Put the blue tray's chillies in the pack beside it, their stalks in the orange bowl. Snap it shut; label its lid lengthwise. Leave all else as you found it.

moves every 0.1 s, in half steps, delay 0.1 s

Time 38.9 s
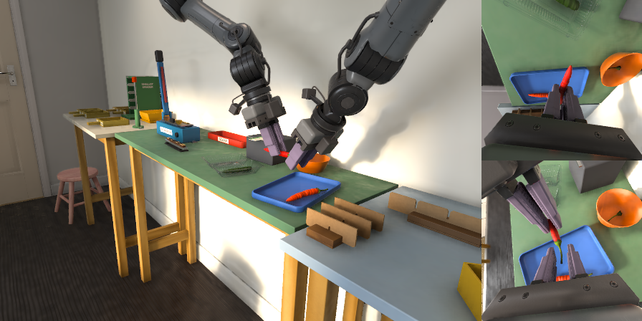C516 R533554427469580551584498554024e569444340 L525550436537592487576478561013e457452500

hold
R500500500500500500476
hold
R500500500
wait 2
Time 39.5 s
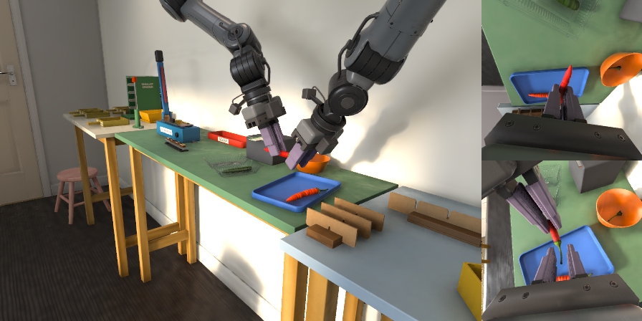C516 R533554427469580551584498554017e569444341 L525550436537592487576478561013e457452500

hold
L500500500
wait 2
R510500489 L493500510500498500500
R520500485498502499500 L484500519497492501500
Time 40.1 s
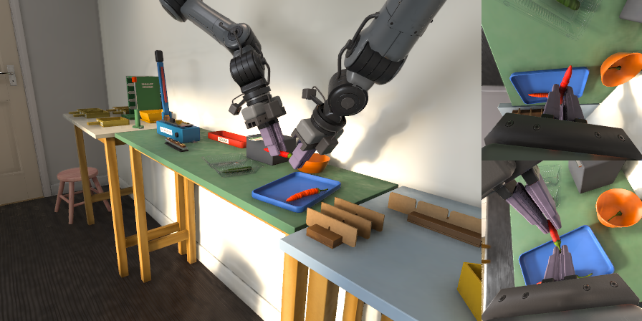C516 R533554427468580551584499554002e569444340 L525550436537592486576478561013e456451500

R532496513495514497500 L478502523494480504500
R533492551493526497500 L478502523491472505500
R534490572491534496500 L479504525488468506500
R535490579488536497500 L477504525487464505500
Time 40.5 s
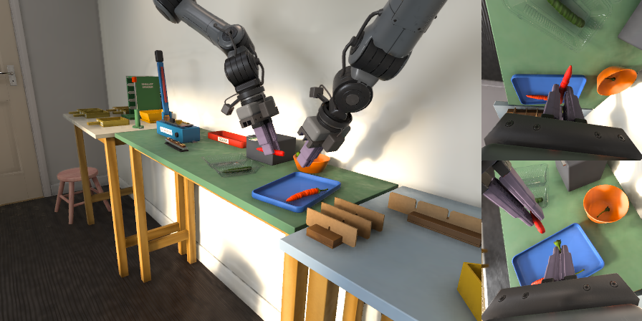C516 R540553433477583551591499542002e569444344 L521550441537592488565484574013e449453503

R535490579487536496500 L477504520487464505500e466504510
R536488577487536494500 L479504521487466505500e471502510
R534488576489536495500 L480502524487466505500
R534492574489536495500 L478502523486464507500
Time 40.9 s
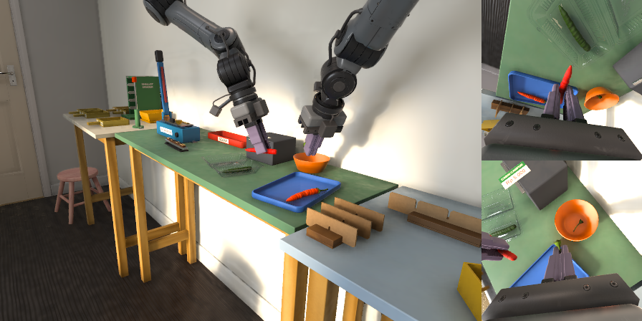C516 R547551448492587548598499519002e567445355 L516551446537592488546493589013e443454505

R530510567489532495500 L477504520488464507500
R526528557491528496500 L480504519488464506500
R515544534495516497500 L479504521487464505500
R504552511498506499500 L479504521487466505500
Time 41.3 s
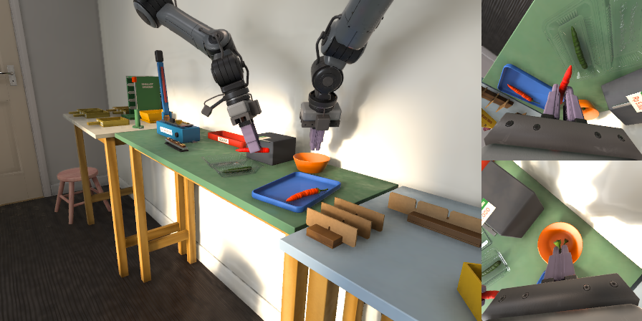C516 R554553463506591541600497494002e560448372 L511552450535593489519504598013e435455506

R500552500 L479502521487466505500e471498506
R501542498 L477504520487464505500e472496507
R500524500 L478504523488464506500e471498504
L478506523488466506500
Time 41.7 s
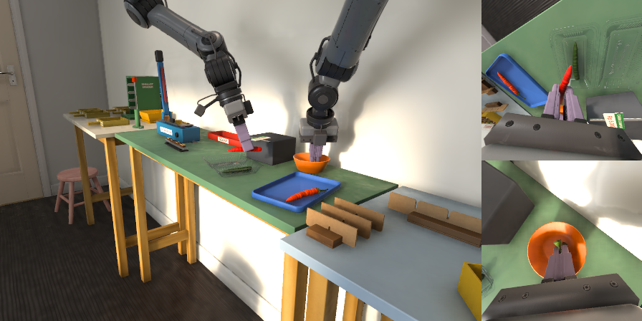C516 R555564464507591540600496491002e553454376 L506552455535593489491515599013e428455508

L480514519487468505500
L482524520488470506500
L487538514494480504500
L495544506497490501500
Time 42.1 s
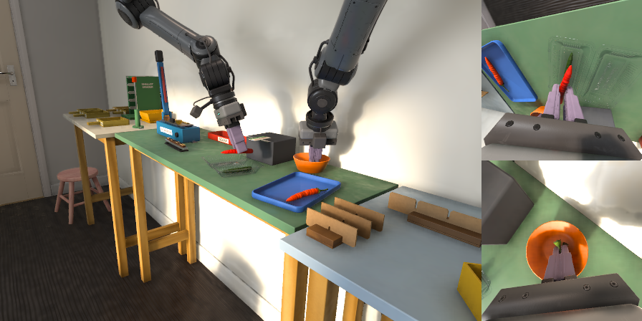C516 R554565464507591540600496491002e553454377 L502556460533594489466523591013e422456507

L498536499
L498522499
L499510502
hold
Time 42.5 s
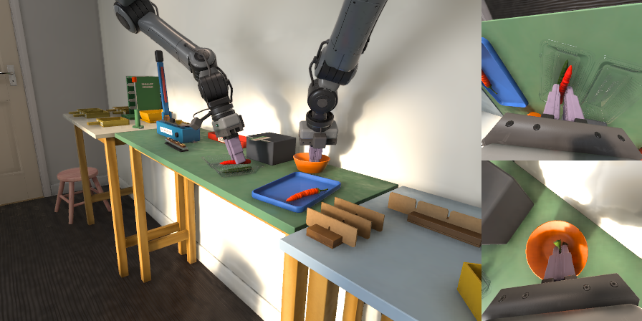C516 R555565464507591540600496491002e553454377 L501563461534594489462524589013e422459505

hold
hold
R500500500500500500512 L500500500500500500508
hold
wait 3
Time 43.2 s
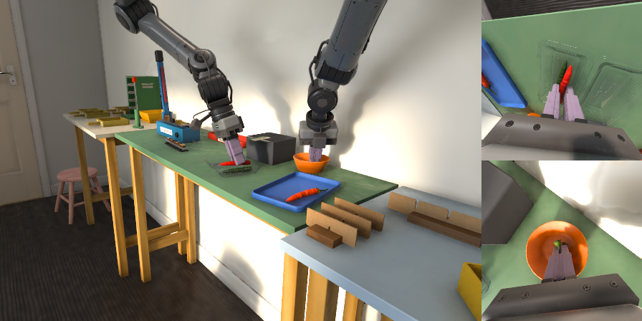C516 R555565464507591540600496491008e553454377 L501564461534594489462524590020e422459505

hold
hold
hold
R500482500500500500509 L500488500
R501462498 L503476499
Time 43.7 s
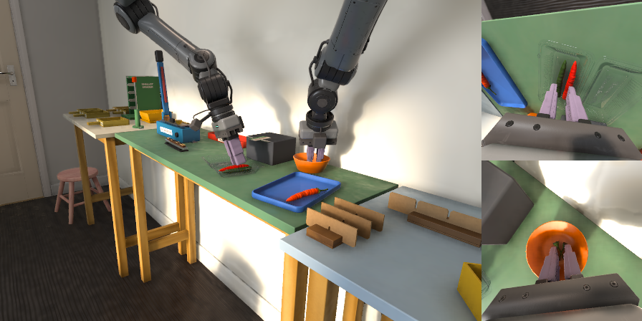C516 R555565464507591540600496491014e553454377 L501564461534594489462524590021e422459505

R504440491500496500500 L512464488502498501500e509488509
R505430476502490501500 L522458473504498500500
R511450443505480503500 L537472451506496501500
R514480409507470503500 L547492438508494502500
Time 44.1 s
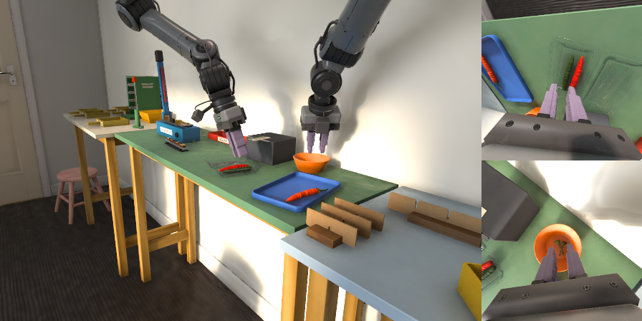C516 R555552462506591541600496495023e561448371 L503556458534594491462522590021e424458506

R515492394507464503500 L551500431510494503500e572536457
R515494394509462504500e534466405 L552500434510494503500e574532451
R515494399511462505500 L554500437510494503500e570532442
R516494397508462506500 L552500434510492503500e566532436
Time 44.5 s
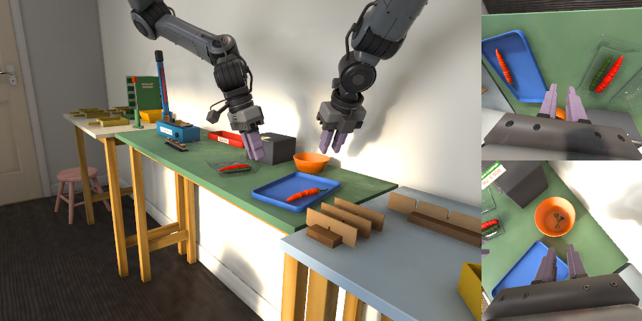C516 R559549441492588546598498520023e570440349 L514555444532595499457516589021e438465497

R517494395508462506500 L550500433510492503500e564530431
R516494397509464504500 L551500436510494503500e559524426
R516494397509464504500 L551500436508494502500e558520421
R514494400509466504500 L549500435508494502500e557514418
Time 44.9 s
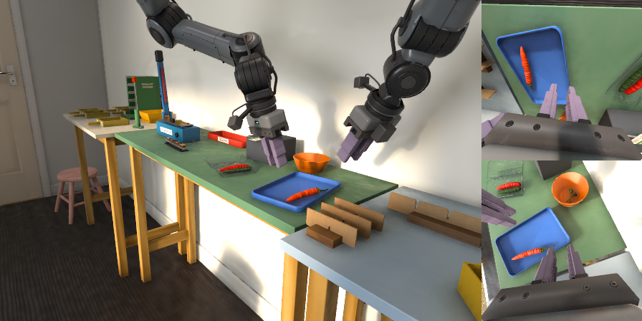C516 R563547415474584548587499550023e573432329 L527555428530595509452507587021e456472477

R511496421507474503500 L547500438510494503500
R509496449504482502500 L543500443508494502500
R503500475501490503500 L532500462506496501500
R502500492499496502500 L519500478504498500500
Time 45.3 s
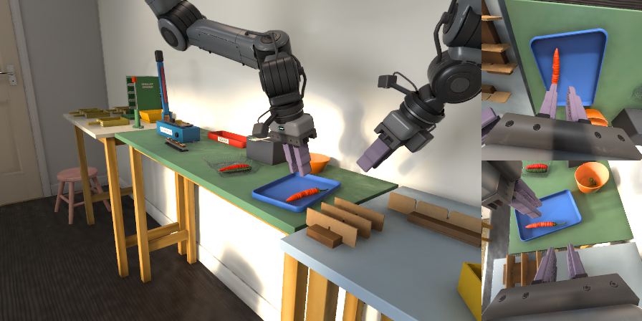C516 R565546399463581546576498565023e573429323 L537555414528595516448501585021e466474461

hold
L501500498
hold
hold
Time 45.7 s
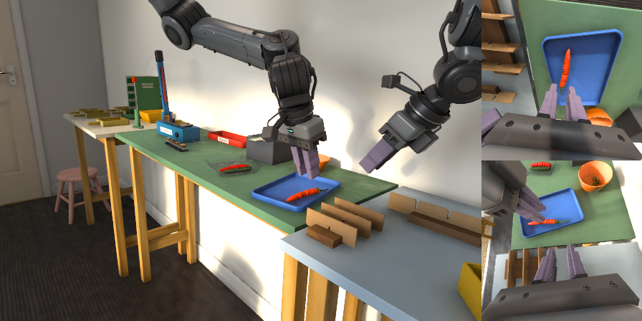C516 R565546399463581545576498566023e573429323 L539556413528594518447500585021e467473459

L500512500500500500506
L499526502
L496538503
L496546503
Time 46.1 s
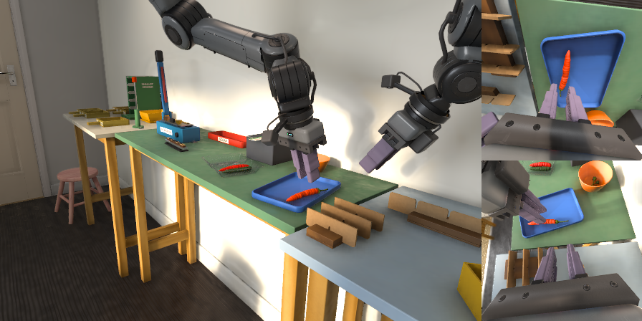C516 R565546399463581545576499565023e573429323 L539558413528594518447500585021e467473459

L499540502e511496492
L499528502
L501514503
hold
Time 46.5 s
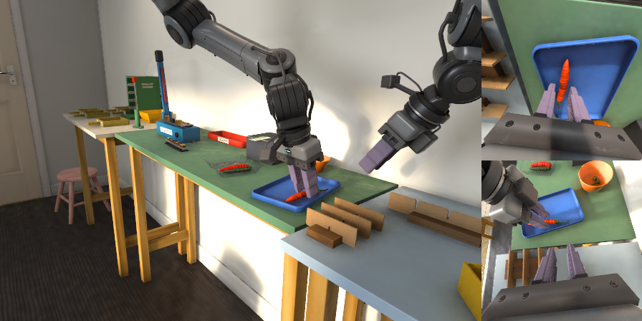C516 R565546399463581545576499565023e573429323 L539567413528594518447500585027e469473457

hold
hold
L500500500500500500497
L500500500500500500496
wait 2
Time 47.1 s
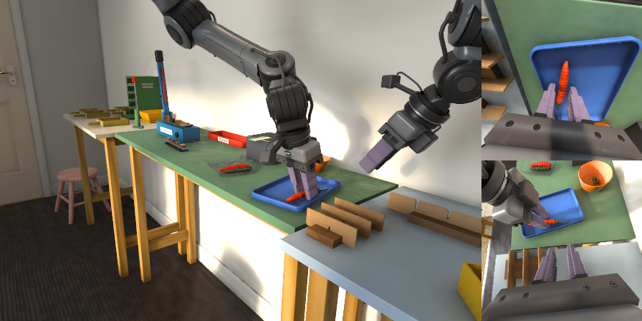C516 R565546399463581545576499565023e573429323 L539567413528594517447500585027e469473457

hold
L500500500500500500497
hold
L500500500500500500497
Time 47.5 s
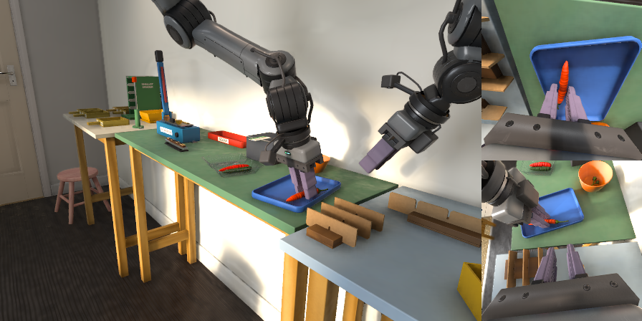C516 R565546399463581545576499565023e573429323 L539567413528594517447500585020e469473457

hold
L500500500500500500497
hold
L500500500500500500497
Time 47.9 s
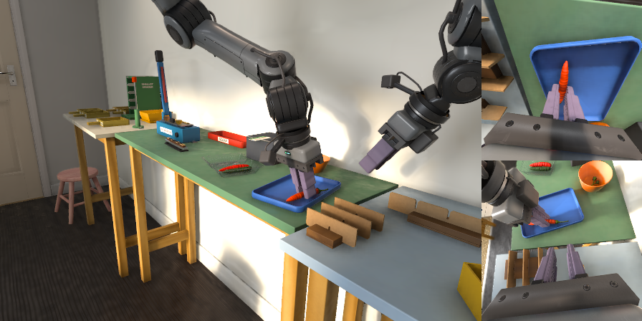C516 R565546399463581545576499565023e573429323 L539567413528594517447500585014e469473457

hold
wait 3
R497500501 L500484500
R496500505 L499468502501504498500
R492500507 L495464511503516499500
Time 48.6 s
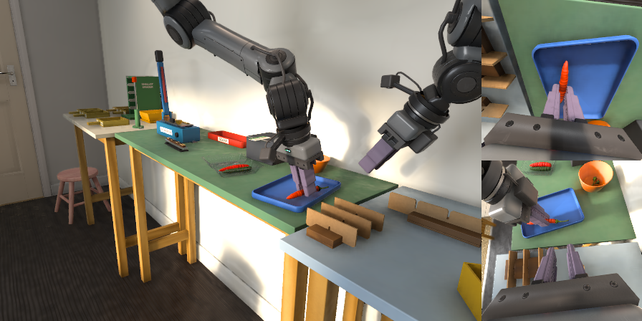C516 R565546399463581545576499565023e573429323 L539565413529594517448500585013e468473458

R489502510 L491464520504528500500
R485502513 L490474522507534499500
R481502517 L490484522507536499500e505474545
R475502519 L489490519504536500500e508472544
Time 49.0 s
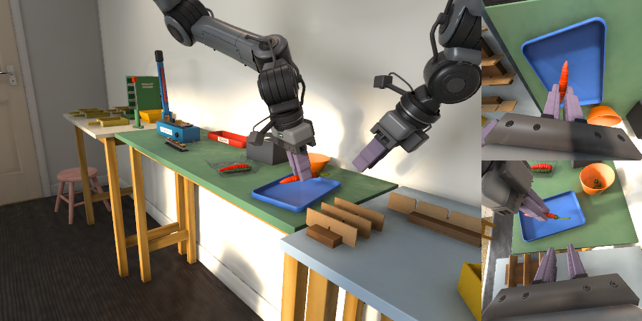C516 R562547401463581545576499565023e573430324 L536558417533593515467497594013e467471467

R474502523 L490492522504536500500
R471502524 L488494521507536499500
R471502524 L489492519507536499500
R469502523 L490492517504536500500
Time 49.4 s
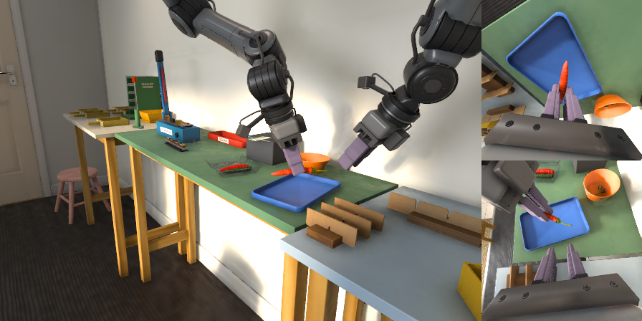C516 R555547407463581545576499565023e573432327 L534556422537592508498492600013e468463478

R470502526 L491492520504534500500
R470504526 L489492519507536499500e508464535
R471504524 L489492519507536499500e509462533
R471502524 L489490519504536500500e503466530
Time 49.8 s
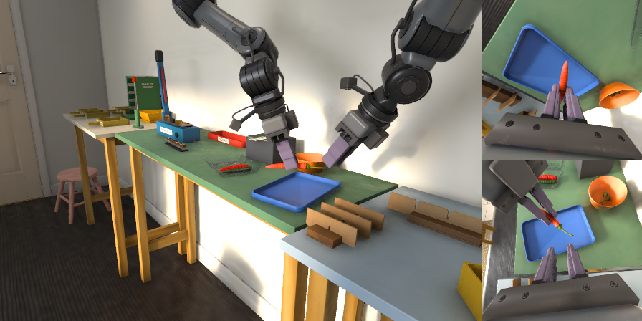C516 R549548412463581545576499565023e573433330 L532554426539592503522488597013e469458484

R470502526 L489492519504536500500e501466531
R470502526 L489492519505536498500e502466528
R472502522 L489492519505536498500
R475502519 L489492519504536500500
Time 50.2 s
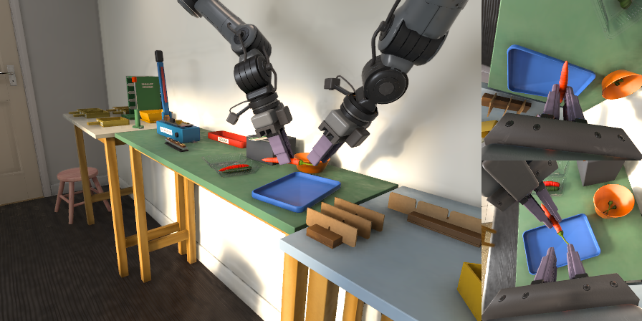C516 R542548417463581545576499565023e572436334 L529553430540592495548483586013e469450491

R479502516 L488492521506534501500
R483502512 L488490521507534499500
R487502509 L488492516505532498500e502468519
R490500506 L491494514503524499500
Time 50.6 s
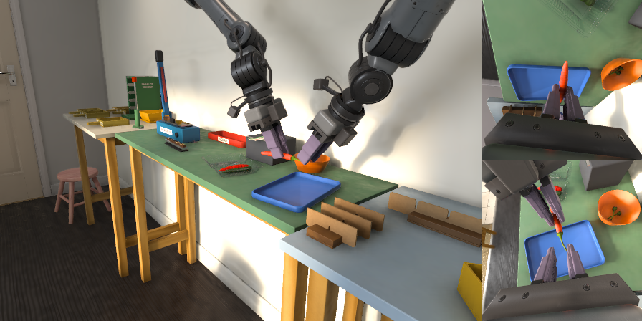C516 R538549421463581545576499565023e572438337 L526550435538592489571479567013e469441497

R496500505 L493496510502516501500
R499500502
L500500500500502500500
hold
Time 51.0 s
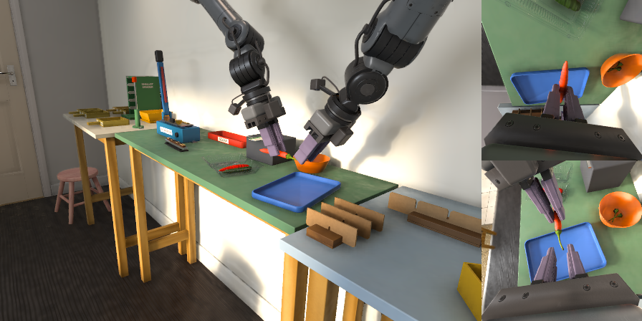C516 R537549421463581545576499565023e572438338 L525550436537592486576479561013e469439499

hold
R496504505501496498500
R491510509501494498500
R485518517498490499500
R482522520498488499500
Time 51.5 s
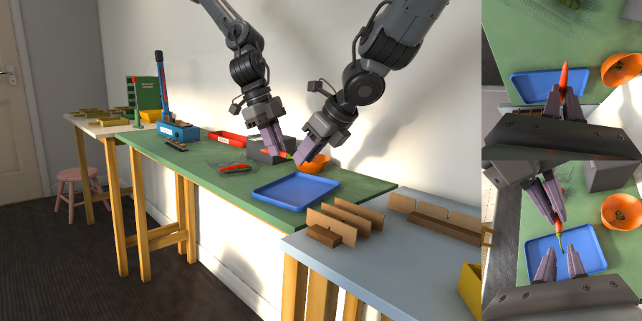C516 R536550423462581544573498568023e571439339 L525550436537592486576479561013e469439499

R482520518499488497500
R489514510499492497500
R496508505
hold
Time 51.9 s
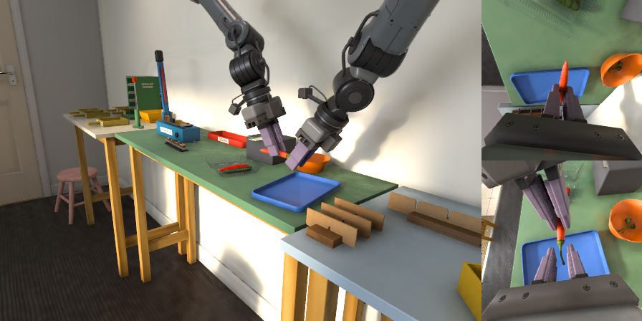C516 R533554426460582540568497573023e570441347 L525550436537592487576479561013e469439499

hold
hold
R500500500500500500476
hold
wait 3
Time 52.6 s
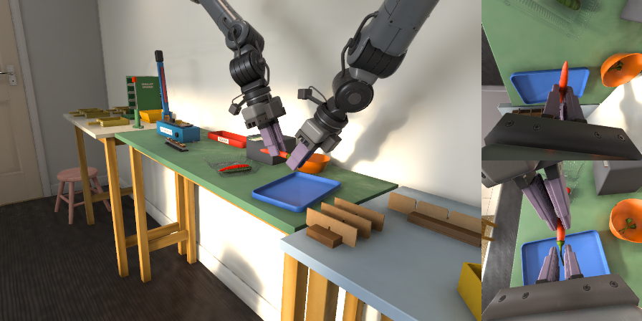C516 R532554426460582540568498573008e570442347 L525550436537592486576479561013e469439499

R500498500
hold
R500500500
hold
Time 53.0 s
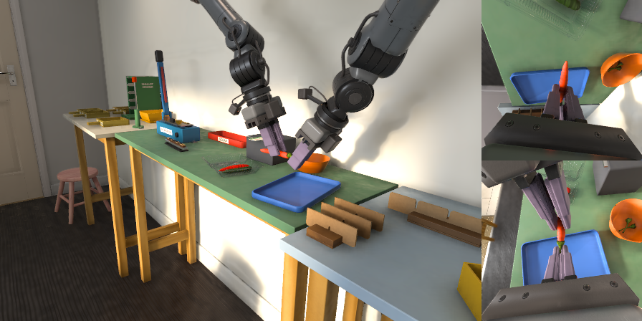C516 R533554426460582540568498573003e570442347 L525550436537592486576479561013e469439499

hold
hold
R511500490 L491500509500496500500
R520500485498504499500 L484500519500492500500
R524496509496516498500 L482502520496480503500
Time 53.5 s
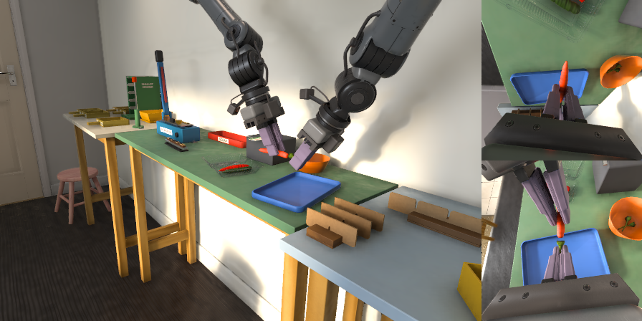C516 R535554424461583540569498572003e570441345 L523550438537592488574479564013e467439500

R525492541496526498500 L480504519494470504500
R525492554495534497500 L479504521492466503500
R525492559493538497500 L480504519492464503500e475512510
R526492561493538497500 L482504518494462504500e479510508
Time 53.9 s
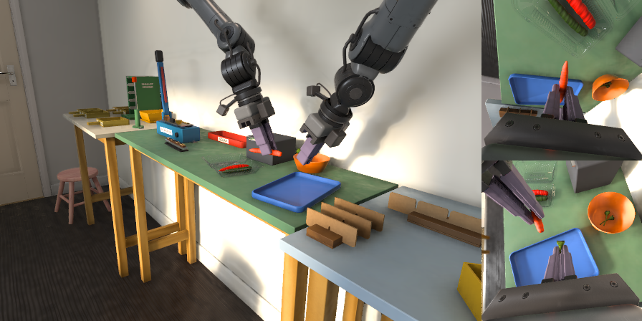C516 R540553433470585544582499557003e570442347 L519551442537592491559484579013e462442503

R526492561493536497500 L482504518494462504500e476512508
R525492559494538495500 L480504519491462505500
R525490559494538495500 L481504517491464505500
R526490557493538497500 L482502518494464504500
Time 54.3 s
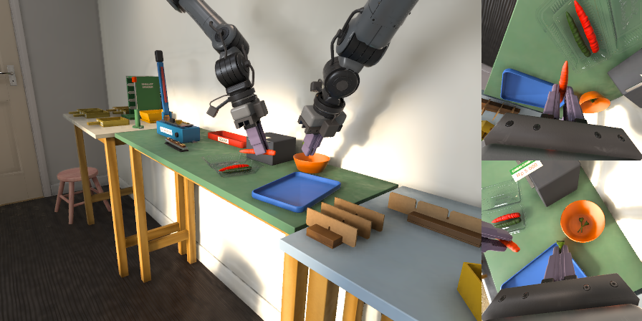C516 R545551447486588546595499530003e568444355 L515552446536593496533491594013e457445504

R526492557493536497500 L481504517494462504500
R523498558493536497500 L480504519494462504500e478512505
R522506555493536497500 L480504519491464505500e478508505
R518526542495528496500 L482504520491464505500e476510504
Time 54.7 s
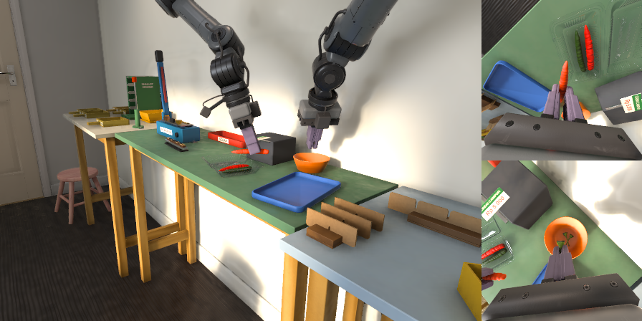C516 R551550460501590543600498503003e563446365 L511552450534594502505496600013e451448506

R512546526497516496500 L481504517494462504500e477512502
R505558509498506499500 L479506516494462504500e477514502
R501554503500502500500 L480512515492464503500e476514500
R500538500 L481522516494468504500
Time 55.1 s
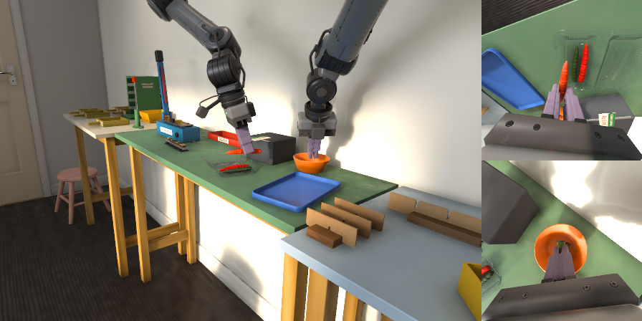C516 R553560465507591540600496492003e556452375 L507554454530595505476502597013e445450506

R500518500 L482534514494474504500
R501508498 L492542507497484501500
L499542502
L501528498
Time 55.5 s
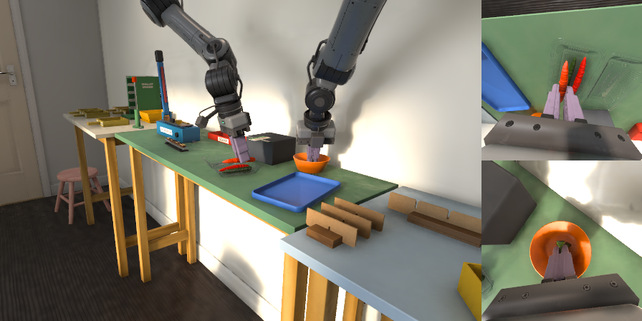C516 R553564465507591541600496491003e552455376 L504561456527596507461504592013e442455505

L500512500
hold
hold
hold
R500498500500500500512 L500500500500500500508
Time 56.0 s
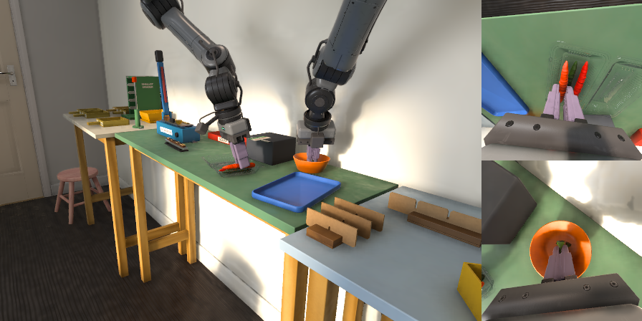C516 R553564465507591540600496491003e552455376 L504564456527596507461504592013e442456503

hold
hold
hold
hold
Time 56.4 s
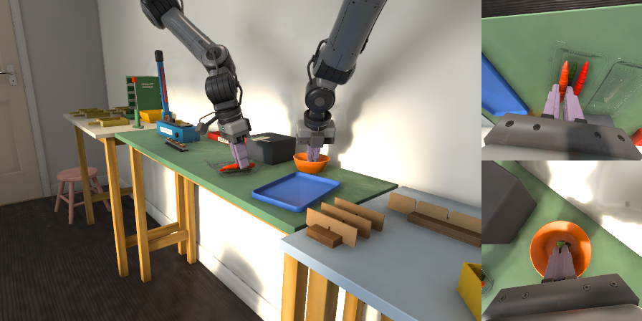C516 R553564465507591540600496491003e553455376 L504564456527596507461504592017e442456503

hold
hold
hold
hold
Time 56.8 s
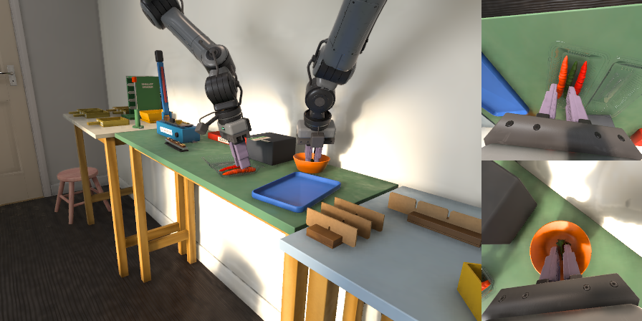C516 R553564465507591540600496491015e553455376 L504564456527596507461504592021e442456503

hold
hold
hold
R500488500500500500506 L499484502500502500500
R500472500 L496470505502506501500e499482515
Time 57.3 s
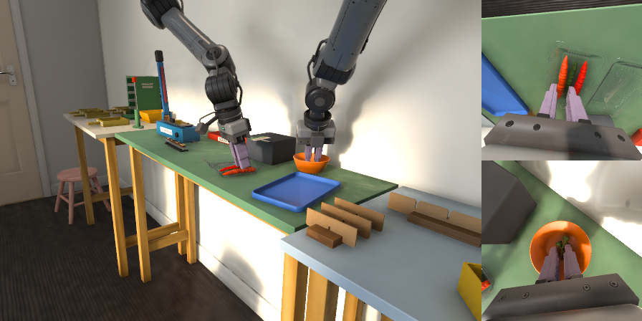C516 R553564464507591540600496491015e553455376 L503564456527596507461504592021e442456503

R497448501500502500500 L486470511509514500500e500476518
R490436497500506504500 L477476516516524499500
R472454489501516512500 L470488517520530501500
R454484480500524518500 L470496517521532499500
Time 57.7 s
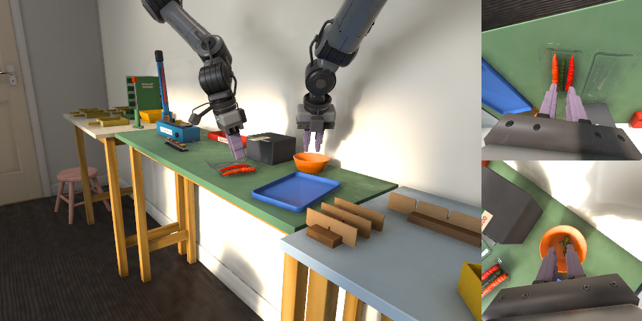C516 R550552464506591541599500485021e559450371 L499558459529595512477494597021e441451508

R445502476499526521500 L471498515521532499500
R446508479499526521500 L471500515521530499500e508480511
R450508480499528521500 L474498517521530499500e506480510
R450508479500528522500 L475498515521532499500e489490508
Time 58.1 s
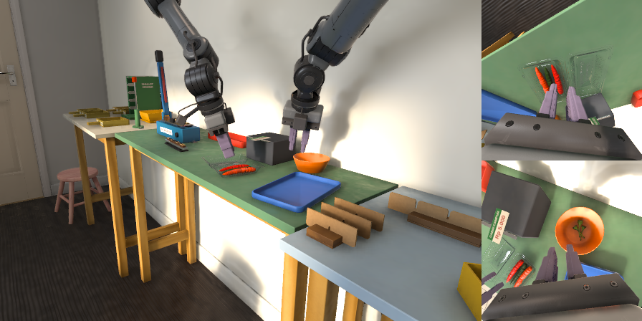C516 R540553459500592539594514468021e558454367 L493557462533592519498481598021e441448509

R450508480500528522500 L473500516521532499500e480496508
R450508480499528521500e492520479 L473500514520530501500e483496507
R450506480499526520500 L476498513521530499500e488494506
R451506481501526521500 L478498514521532499500e496492505
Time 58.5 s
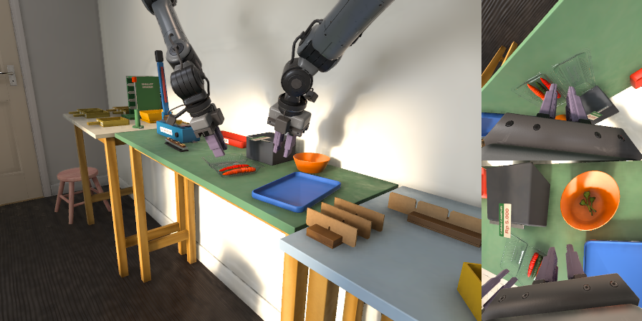C516 R527554454493591540579530446021e556460360 L487557466540588525524464590021e438446512

R450508480500528522500 L473498514521532499500e503492504
R450508480499528521500 L475498515521532499500e506496501
R451506481499526520500 L476498513519532498500e483510499
R450506480499526520500 L478498514519532498500e456522499
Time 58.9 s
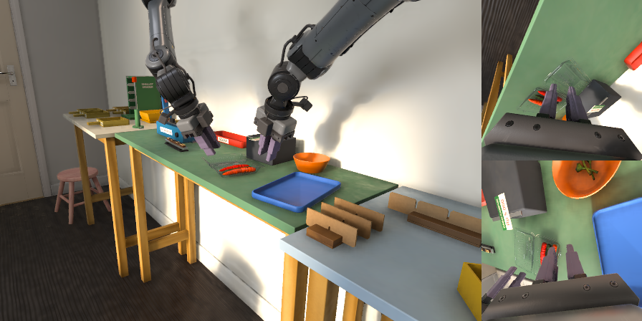C516 R517556450487590542562540433021e553464356 L482557469546585527542453577021e438445512

R448506479500528522500 L472498513521530499500e446526497
R450510480500526522500 L473498514521530497500e452524495
R457518488501522516500 L475498515521532497500e456518495
R464526501501516512500 L475498515521532499500e458514495
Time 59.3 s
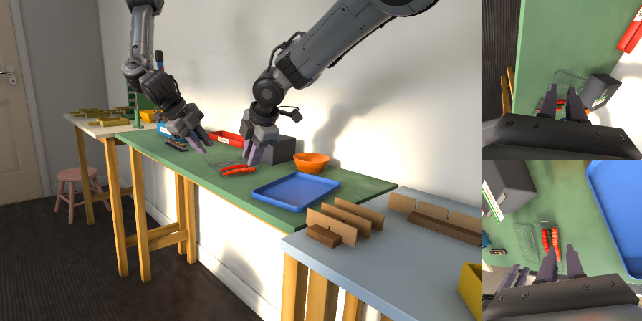C516 R505558446482587545538549422021e547471348 L475556472554579528559441555021e425450511

R475530510499508506500 L473496516521530499500e460510496
R488530516 L475496515521528499500e463506498
R493526514 L481498511514522498500e472502498
R495522511 L488500506509514500500e480500499
